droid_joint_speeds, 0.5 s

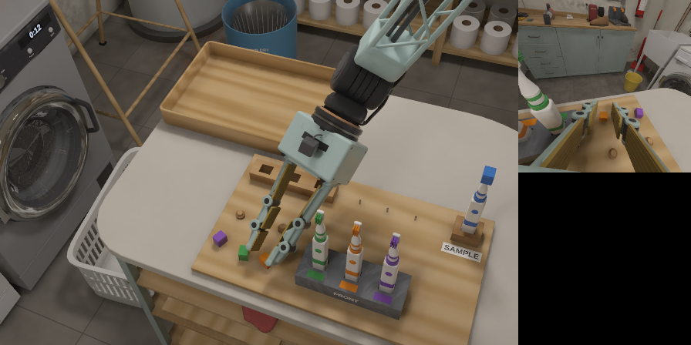R joints 0 50 103 85 45 37, 896 244 946, 26 70 -66, 94 -35 0, 35. Torso joints 159. Camera 629 723 1839, 30 -55 -78, -91 -40 -8

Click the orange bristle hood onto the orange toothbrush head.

[0.00, 0.03, 0.00, 0.02, 0.00, -0.04, 0.80, 0.000]
